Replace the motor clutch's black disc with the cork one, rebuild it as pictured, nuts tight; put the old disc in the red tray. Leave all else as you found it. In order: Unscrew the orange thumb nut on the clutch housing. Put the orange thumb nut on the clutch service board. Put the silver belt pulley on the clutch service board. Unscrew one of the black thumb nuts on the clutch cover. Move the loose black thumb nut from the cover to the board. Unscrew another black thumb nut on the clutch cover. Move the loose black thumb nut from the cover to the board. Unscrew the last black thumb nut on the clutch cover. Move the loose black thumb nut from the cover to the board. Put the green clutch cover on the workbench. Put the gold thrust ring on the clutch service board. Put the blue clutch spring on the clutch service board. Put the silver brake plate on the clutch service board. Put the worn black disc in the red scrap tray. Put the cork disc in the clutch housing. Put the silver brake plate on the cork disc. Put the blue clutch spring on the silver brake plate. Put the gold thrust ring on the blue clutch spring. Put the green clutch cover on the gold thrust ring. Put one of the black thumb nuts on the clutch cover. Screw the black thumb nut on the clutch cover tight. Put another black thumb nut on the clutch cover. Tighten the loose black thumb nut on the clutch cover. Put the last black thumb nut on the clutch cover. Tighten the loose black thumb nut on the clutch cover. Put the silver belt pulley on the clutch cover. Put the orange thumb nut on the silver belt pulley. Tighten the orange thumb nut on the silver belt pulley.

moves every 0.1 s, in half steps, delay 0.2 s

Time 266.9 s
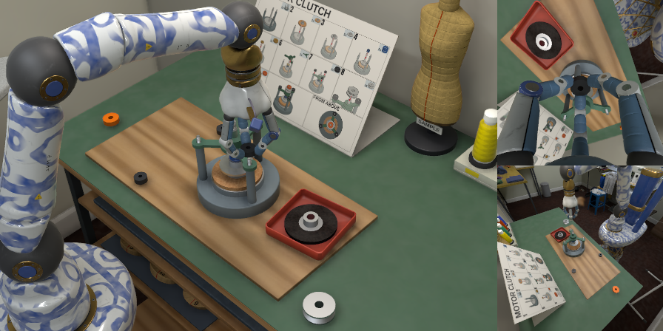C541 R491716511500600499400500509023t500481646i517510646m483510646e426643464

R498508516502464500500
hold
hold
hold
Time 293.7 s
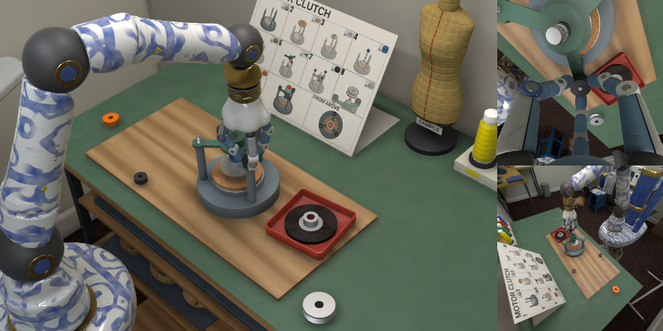C541 R491731516500600500590500455024t500481646i518509646m483511646e425644474

R500500498498558500500t501511495m512490493
R500500498500558500500t501511495i485496493
R500500498500558500500t501511495i485497494
R502500498500556500500
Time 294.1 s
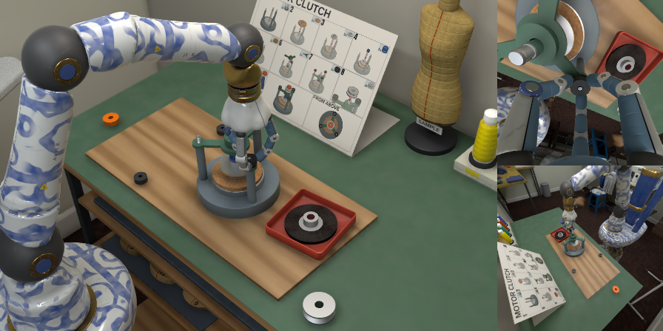C541 R491731516500600500562500421024t500481646i518508646m484512646e425644475

R502500498500544500500t501511495i484499494m509488494
R500500500500500500500t501512495i484500494m509487494
Rt501512495i483501494m508486494
Rt501511495
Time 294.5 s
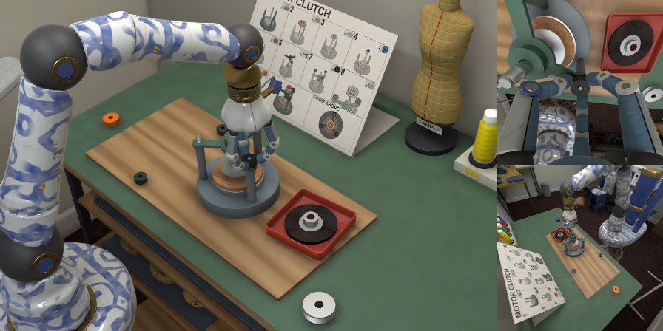C541 R491731516500600500541500409024t500481646i519507646m485513646e425644476

Rt501511495
Rt501511495m509486494
Rt501511495i484500494
R500500498500510500500t501511495
R500500496500524500500t501511495i483501494
R502500496500534500500t501511495
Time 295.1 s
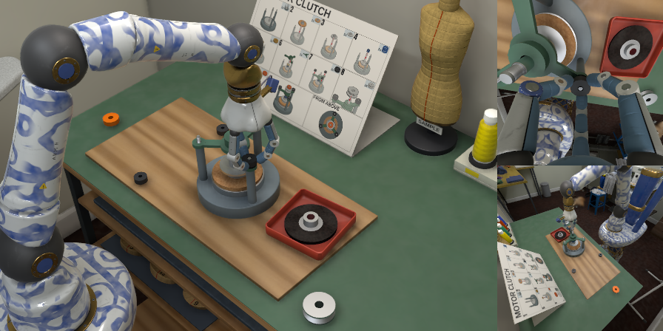C541 R491731516500600500543500410024t500481646i518508646m484512646e424644476

R502500498500536500500t501511495m508485494
R500500498500526500500t501512495
R500500498500514500500t501512495i482502494m508484493
Rt501512495i483503494m508483493
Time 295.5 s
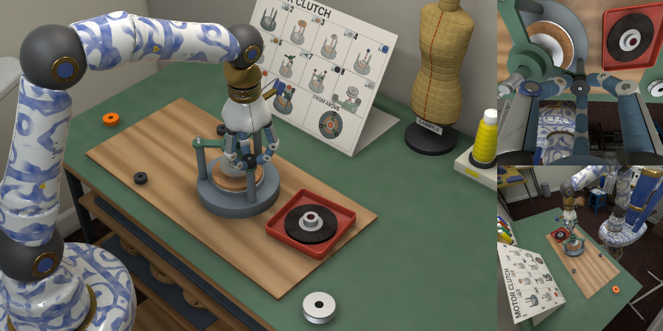C541 R491731516500600500523500403024t500480646i518507646m484513646e424644476

Rt501512495
Rt501511495i485501494m509485493
R498500498500500500500t501506498i493500498m505493497
Rt500499500i500501500m500500501
Ri500501500m499500500
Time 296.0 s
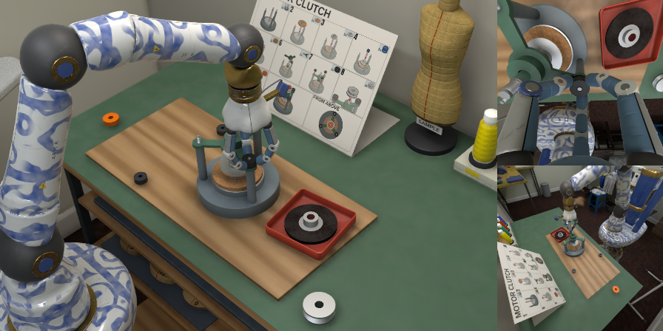C541 R491731516500600500520500402024t500480647i518506646m484513646e424644476

R500500498t500499500i500502500m498500500
R500500498500500500500t500499500i501502500m497500500
Rt500497500i502503500m496501500
Rt500495499i504506500m495501500
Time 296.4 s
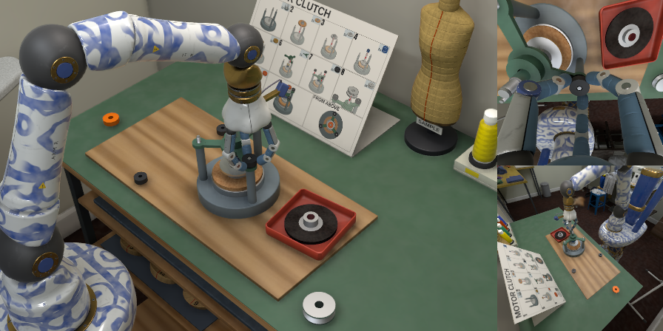C541 R491731516500600500520500402028t500477647i520507646m483514647e424644476

Rt500495499i503505500m495500500
R500490502t500498500i502504500
R500474502
R497454506500490500500
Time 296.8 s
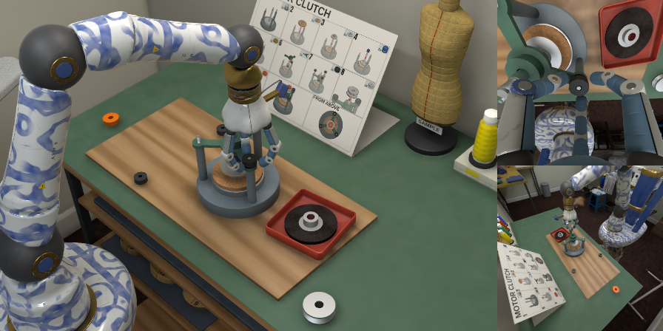C541 R491730516500600500520500402038t500472646i523512646m478514647e424644476

R495434516500472500500
R490432539500456500500
R484446567500448500500
R478468586500442500500
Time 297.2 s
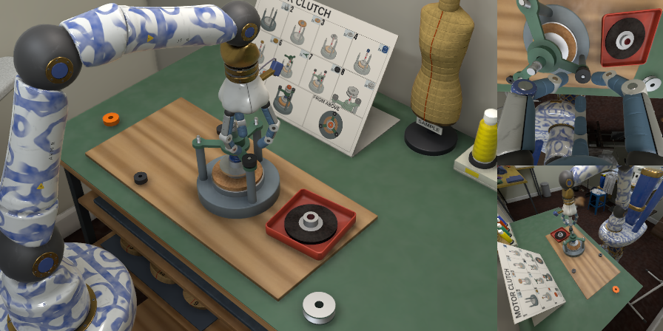C541 R490717520500600500538500408038t500473647i524513646m477514647e423644475

R475488596500438500500
R475498598500434500500
R473502598500432500500
R473506596500430500500
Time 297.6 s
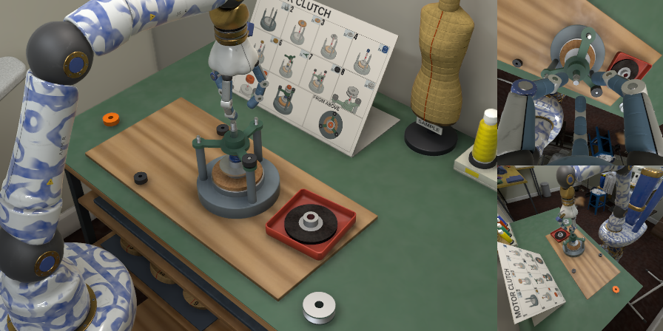C541 R484713543500600500581500441038t500473647i524513646m477514647e426648484

R475510594502428500500
R477522592502426500500
R478538588500426500500
R478556580502426500500
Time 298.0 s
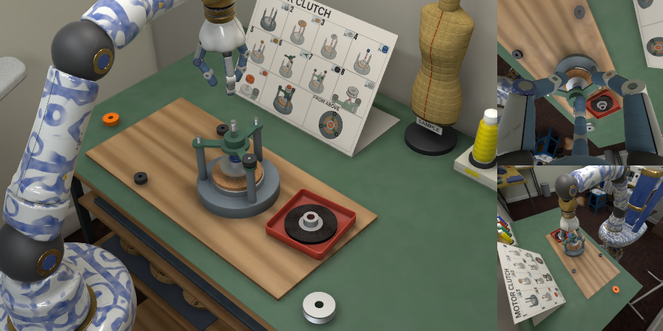C541 R479716562500600500599500486038t500473647i524513646m477514647e431656496

R482570567502428500500
R487580551502430500500
R490590537502434500500
R494592524502438500500
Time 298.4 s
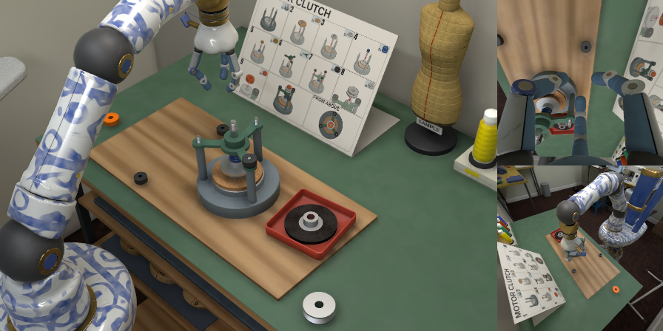C541 R475731577500600499591500541038t500473647i524513646m477514647e436665506

R495588514502440500500
R497572508500446500500
R500550504500452500500
R500528500502466500500
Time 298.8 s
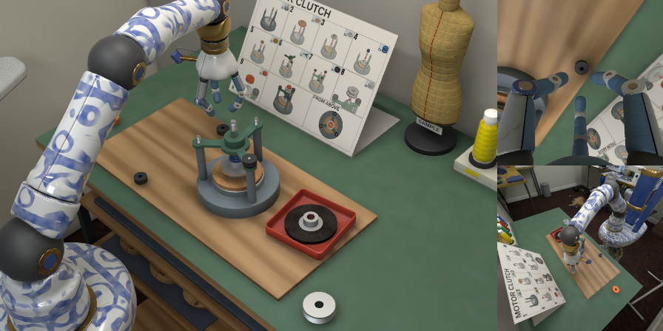C541 R474750581500600499564501577038t500473647i524513646m477514647e439671510

R500510498502484500500
hold
hold
hold
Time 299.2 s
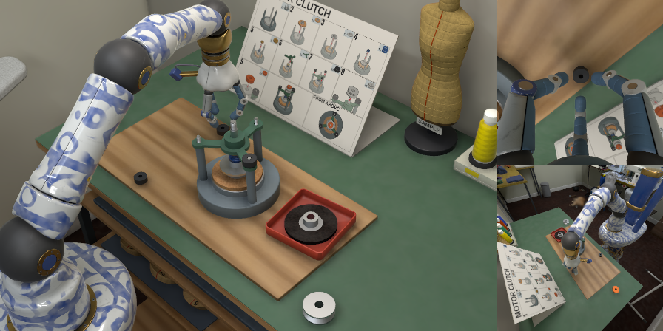C541 R474753581500600500551500586038t500473647i524513646m477514647e440672510

hold
hold
R500498500
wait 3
R500510500
R500520500
R500530502
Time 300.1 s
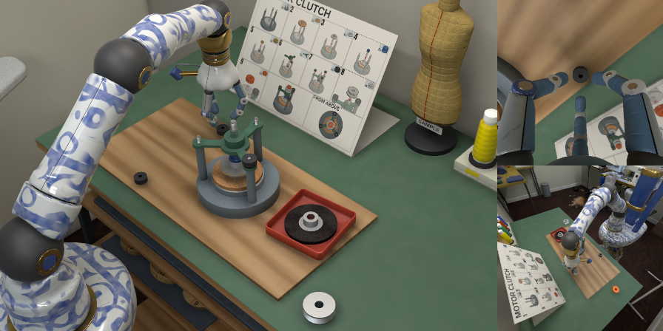C541 R474755581500600500551500586038t500473647i524513646m477514647e440672510

R498536502
R498530500
R500518500
R500510500
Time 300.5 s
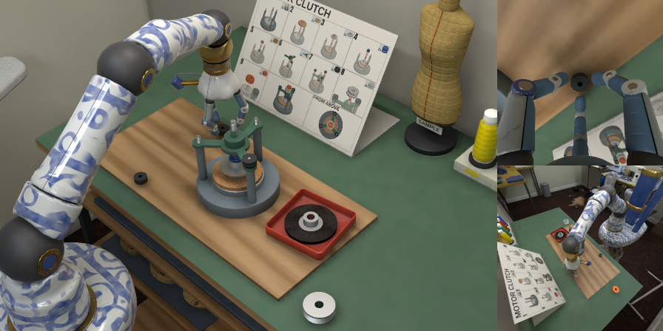C541 R474761581500600500551500586038t500473647i524513646m477514647e441674511

hold
hold
Rt500503500i498499500m502498500
Rt500506500i496498500m504497500
Rm504497500
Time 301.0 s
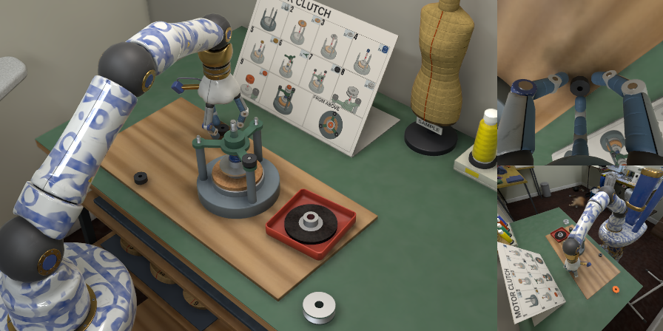C541 R474762581500600500551500586038t500473647i523513646m477514647e441675511

Rt500506500i496498500m505497500
Ri496498500m504497500
Rt500501499i498499500m501499499
Rt500504498i496498498m505496497
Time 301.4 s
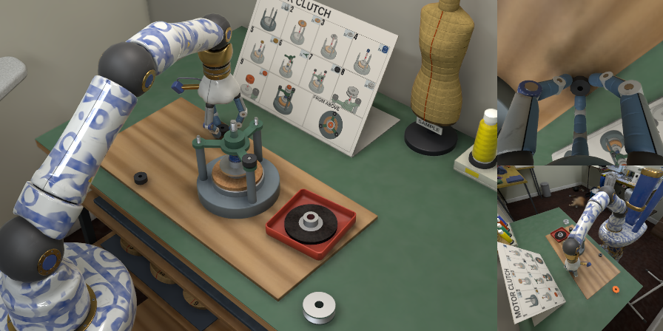C541 R474762581500600500551500586027t500480647i519511647m481511647e441675511

Rt500508496i492496496m510494495
Rt500510496i490494495m512493494
hold
hold
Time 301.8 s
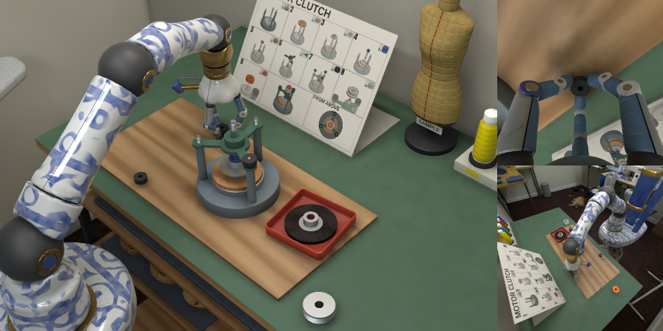C541 R474762581500600500551500586024t500481646i518510646m483511646e441675511

R500484498500492500500t500508497
R500464498500482498500
R502438498500460498500
R502418498500436500500
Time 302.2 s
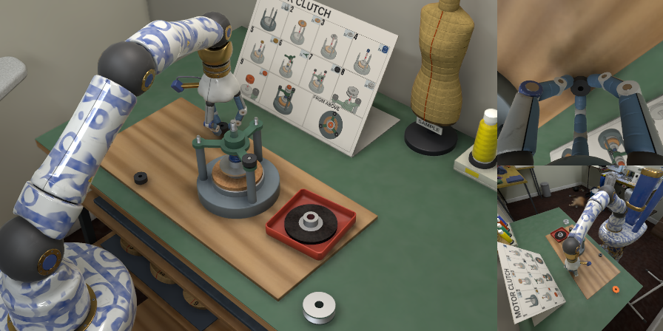C541 R474759581500600500545500589024t500481646i518510646m483511646e441673510

R505406492500420500500t500510496i488494495m511492494
R507398489500410500500t500511495i487494493m513491493
R512396481498404500500t500512494i485493492m515490492
R517398473498398500500
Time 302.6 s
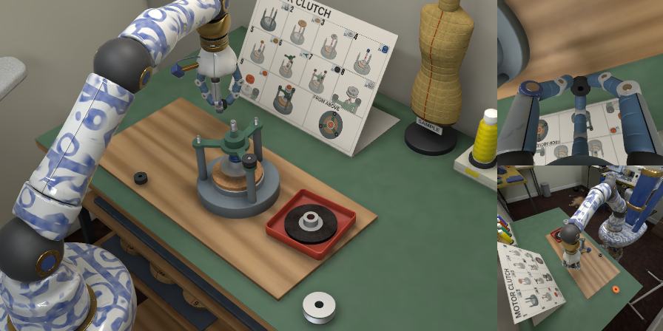C541 R475738580500600500489500599024t500481646i518510646m483510646e441669506

R526410458500396500500i486492493
R536424443500396500500m515490492
R545450426498396500500e526478442
R552476417498398500500
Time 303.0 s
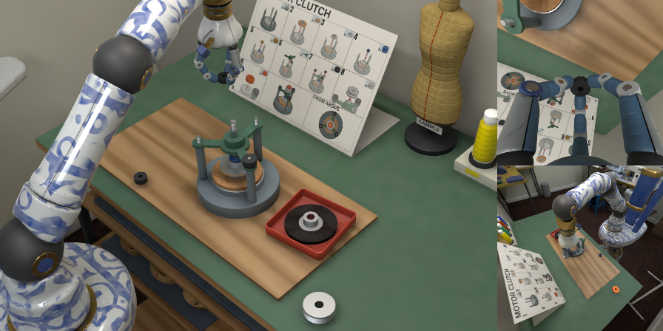C541 R481718571500600500421500562023t500481646i517510645m483510646e443664499

R552494415500404500500
R546502420500412500500
R534508441500422500500
R523512464500434500500
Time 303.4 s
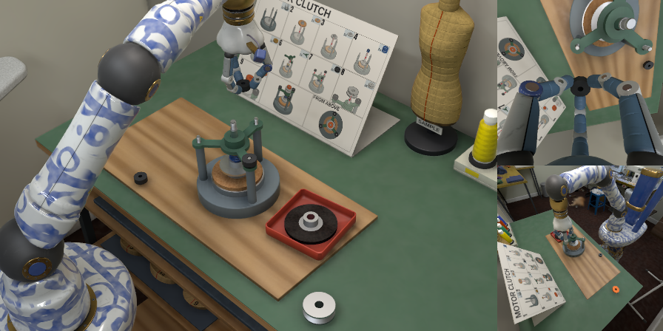C541 R492716551500600500401500486023t500481646i517510645m483510646e449659483

R509508485498460500500
R502502496
Rt500510496i489493495m513492494
Rt500508497i492495496m510493495
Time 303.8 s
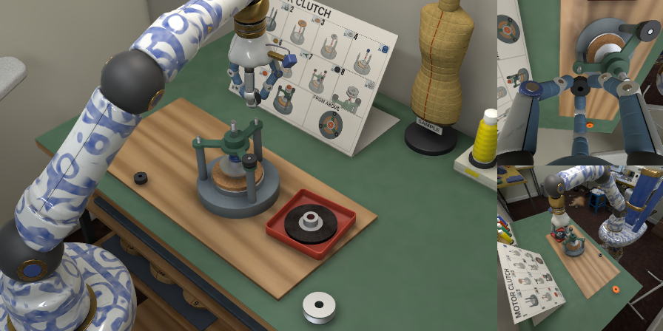C541 R494717547500600500407500462023t500481646i517510645m483510646e450659480

hold
R500502500i491495496
R502504500
R502506500
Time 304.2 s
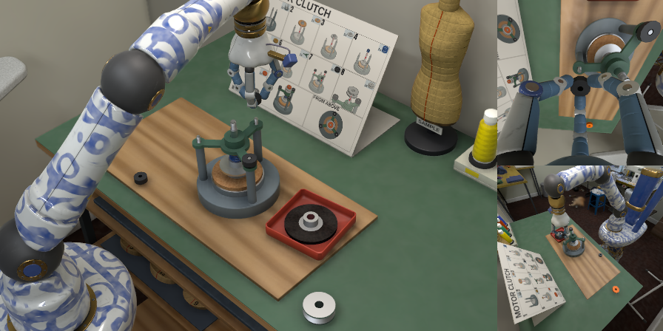C541 R494717547500600500407500462024t500481646i518510646m482510646e450659480

R502506500
R502506500
R500508500
R500510500
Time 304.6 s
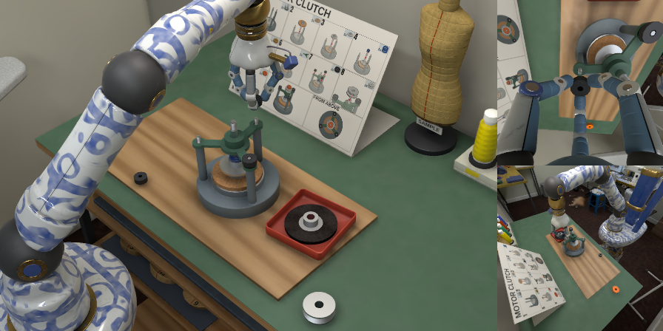C541 R495719547500600500407500462024t500481646i518510646m482510646e451660480

R500510498
R500510498
R500510500
R500510500
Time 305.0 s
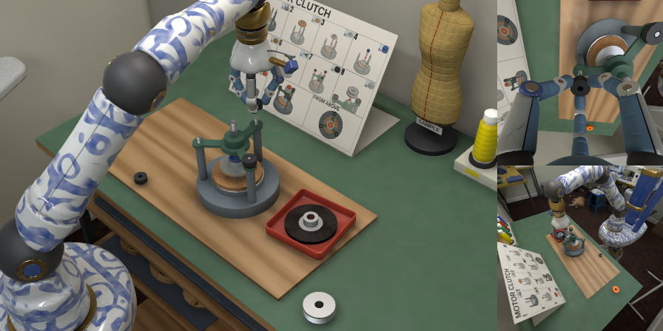C541 R495721547500600500407500462024t500481646i518510646m482510646e451660479

R500510500
R500510500
R500510500
R500508500
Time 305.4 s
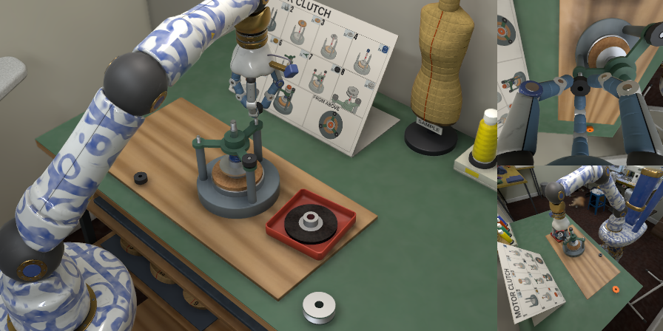C541 R495724547500600499407500462024t500481646i518510646m482510646e451660479

R500508500
R500510500
R500510498
R500510498
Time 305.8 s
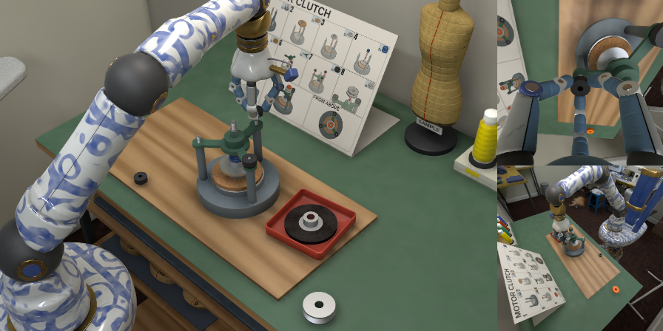C541 R495726548500600500407500462024t500481646i518510646m482510646e452660479

R500510500
R500512502t500509496i491494496m511493495
R500500500t500511495i489493494m512492494
Ri488493494m513492494
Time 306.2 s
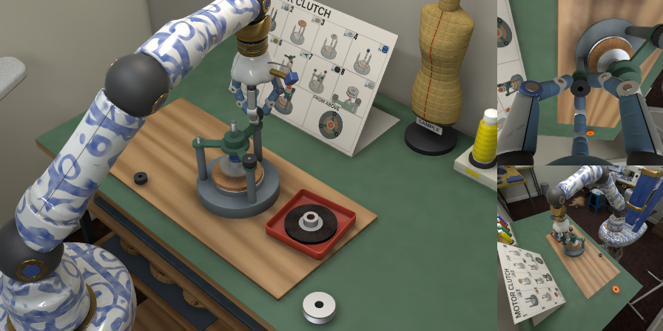C541 R495727547500600500407500463024t500481646i518510646m483510645e452660479

Rm513491493
R500498500
hold
hold
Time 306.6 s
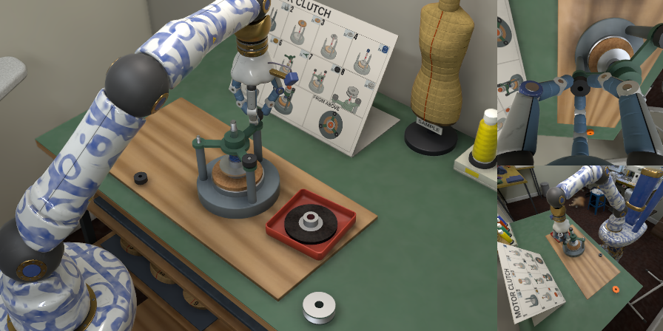C541 R495727547500600500407500462024t500481646i518510645m483510646e452660479

Rt500509496i492495496m510493495
R500500502
R500500504
R498500502502498500500
hold
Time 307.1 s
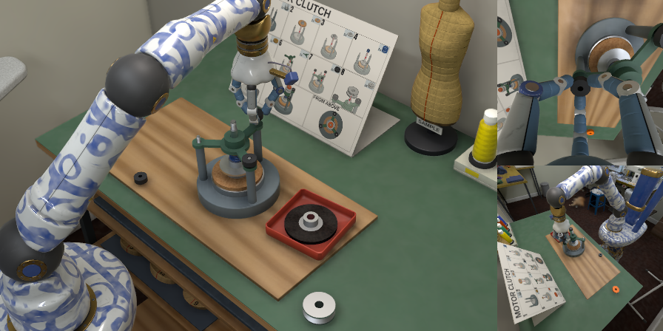C541 R495727548500600500407500462024t500481646i518510646m483510646e452660479

R498500498500500500500
R498500496
R500500496
R502500496
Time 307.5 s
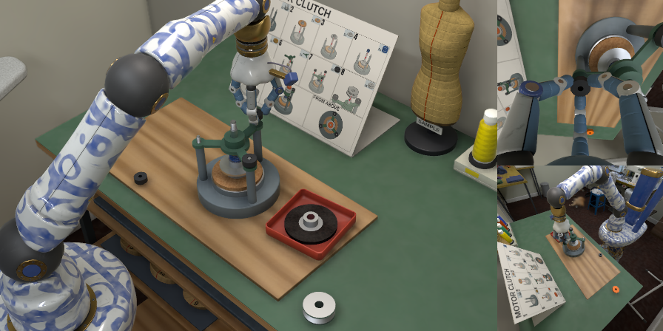C541 R495727547500600500408500462024t500481646i518510646m483510646e452660479

Ri490494495
R504500498i491495496
R504502500t500510495i489494495m512492494
R504502502t500511495i488493494m513491493
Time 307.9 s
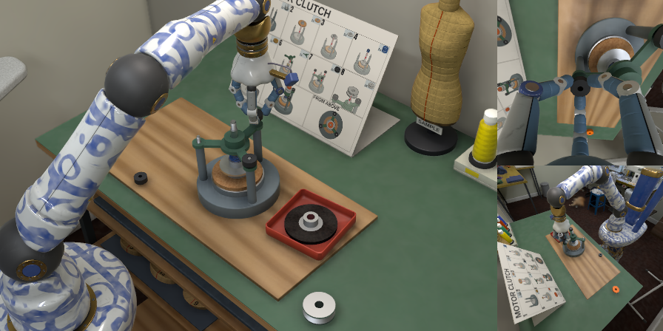C541 R495728547500600500408500462024t500481646i518510645m482510646e452660479

R502500504t500512494i487491493m515490492
R500500504
R498506500
R498510498
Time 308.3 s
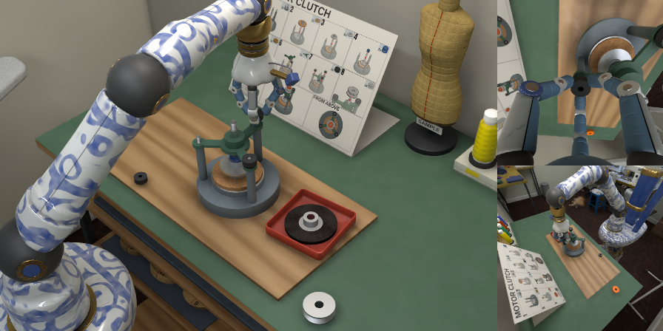C541 R495728548500600500408500462023t500482646i518510645m483510646e452661479

R500510498t500508497i491494496m510492495
R500508500
R500506500i491495496
Ri490494495
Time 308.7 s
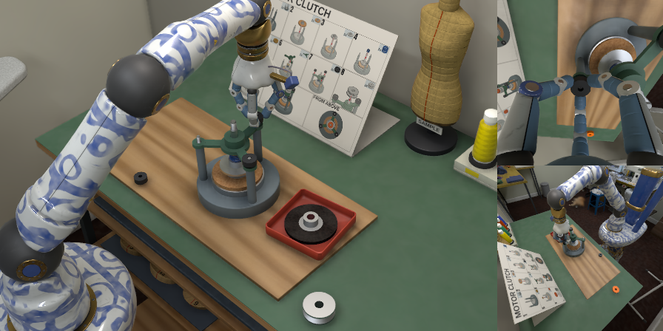C541 R495730548500600500408500462024t500481646i518510645m482510646e452661479

Rt500510496i489493495m513491494
Rt500512495i487492494m514490493
R500502500500506500500
R500502498500542500500t500511495i488493494m513491493
R500502498500582500500t500510496i489493495
R500502498500602502500m512492494
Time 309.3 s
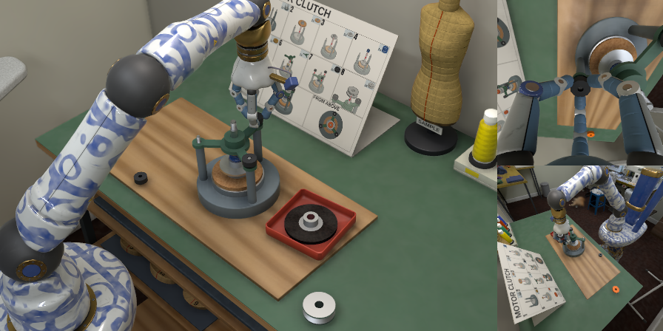C541 R495730548500600500403500475023t500481646i517510645m482510646e451660479

R500502498500606502500i490494495
R500502500500608500500t500509496
R498502500500606500500m511492494
R498502500500606502500
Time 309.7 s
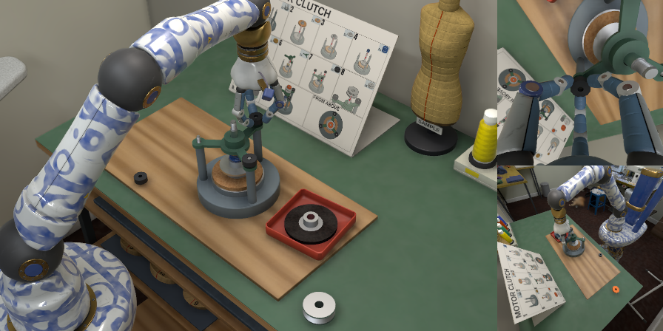C541 R495730547500600501414500551024t500481646i518510645m483510646e448658482

R498502500500608502500
R498502500500608502500
R498502500500606502500i490495496
R500502500500606502500
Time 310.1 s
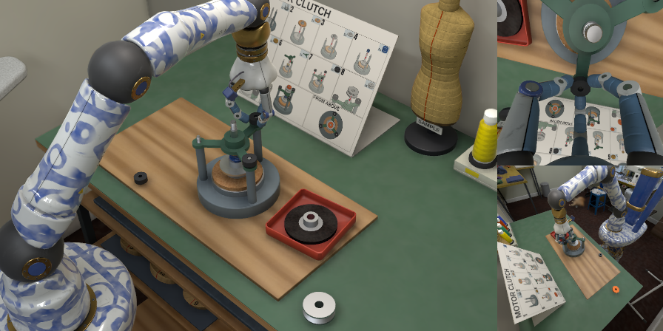C541 R495730547500600501468500595024t500481646i518510645m483510646e444656484

R498502500500606500500
R498502500500608500500
R500502502500608502500
R500502502500606502500
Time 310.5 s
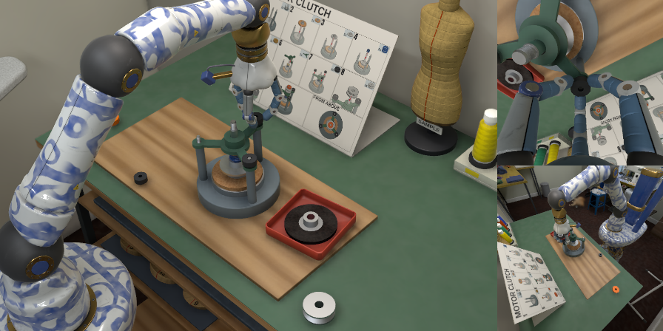C541 R494730547500600501547499588024t500481646i518510646m483510646e440656487

R500502502500604500500
R500502502500606500500
R500502502500606502500e493500507
R500502502500606502500
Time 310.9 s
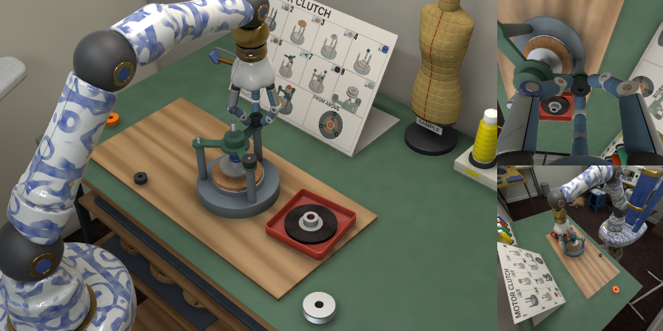C541 R494730548500600500596500527024t500481646i518510646m483510646e438655490

R500502500500606500500
R500502500500606500500
R502502502500606500500
R502502500500606500500
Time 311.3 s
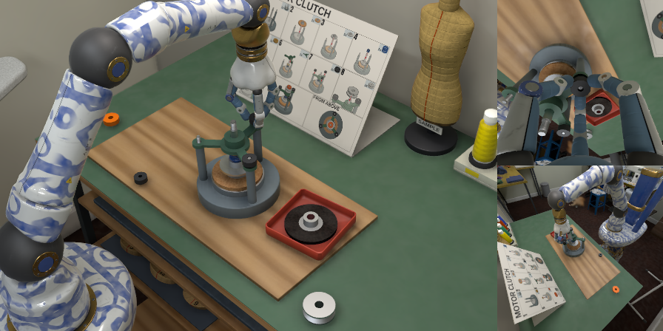C541 R494730548500600500586500448024t500481646i518510646m483510646e436655492

R502502500500606500500
R502502500500606502500
R502502500500606502500t500507497i492496496m509493496
R502502500500606500500t500503499i497498499m503497499
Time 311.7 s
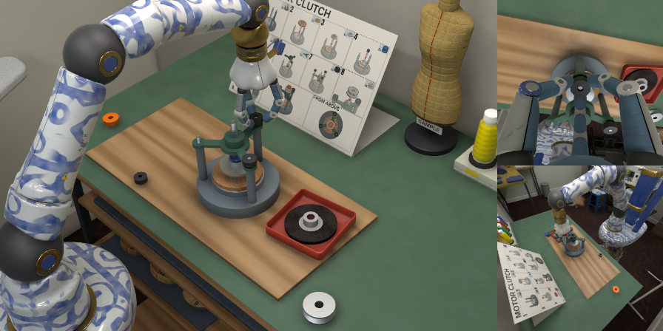C541 R494730548500600500521500402024t500481646i518510646m482510646e433656495

R500502500500600500500t500499500i501500500m500501500
R500502500500564500500t500499500i501500500m499501500
R500502500498516500500t500498500i501501500m499501500
R500500500498460500500t500498500i502502500m498500500
